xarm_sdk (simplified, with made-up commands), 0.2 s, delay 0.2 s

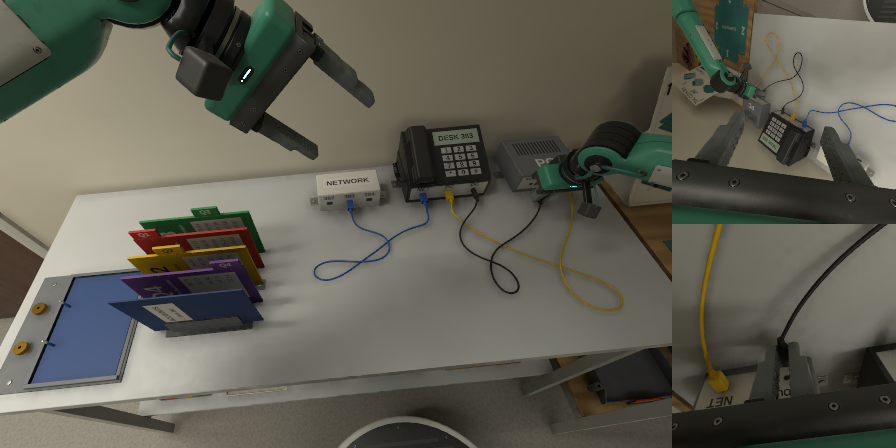R 648 -353 40, 31 0 -95, 0 100 0, 10. L 484 123 416, 0 -70 -71, -1 71 -70, 79. Base. Camera 178 134 643, 59 -1 -80, -8 -100 -5
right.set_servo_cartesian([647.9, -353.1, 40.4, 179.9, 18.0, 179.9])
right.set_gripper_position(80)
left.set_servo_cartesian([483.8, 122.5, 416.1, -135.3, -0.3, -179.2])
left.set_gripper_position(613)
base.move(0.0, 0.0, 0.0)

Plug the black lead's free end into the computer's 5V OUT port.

right.set_servo_cartesian([651.3, -352.9, 40.2, 179.9, 18.0, 180.0])
right.set_gripper_position(0)
left.set_servo_cartesian([484.0, 122.7, 415.9, -135.3, -0.3, -179.3])
base.move(0.1, 0.0, 0.0)
